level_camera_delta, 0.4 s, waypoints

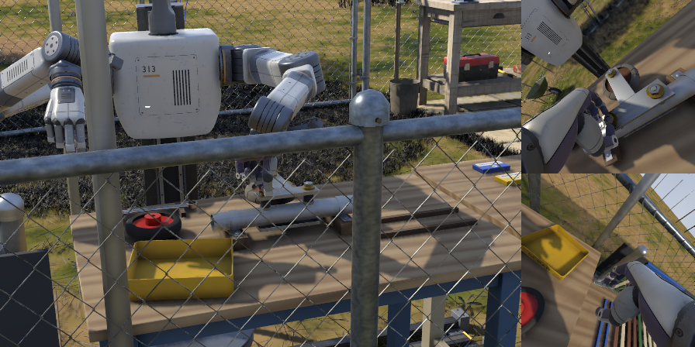R -377 430 1442, 0 100 0, 17 0 -99, 48, tips 15 15 124, 24 78 125, 6 79 125, -10 40 66, -21 39 60. L -7 550 1523, -2 100 0, 29 0 -96, 10, tips 17 -29 106, 18 -65 108, 6 -43 74, -10 -40 66, -21 -40 59. Base. Camera 651, -1 31 95, 100 2 0

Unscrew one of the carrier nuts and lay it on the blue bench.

R500500501500500500501t500500500i500500500m500500500r500500500l501500500 L502498501500536498501t500500500i500500500m500500500r500501499l500500500 B500500500
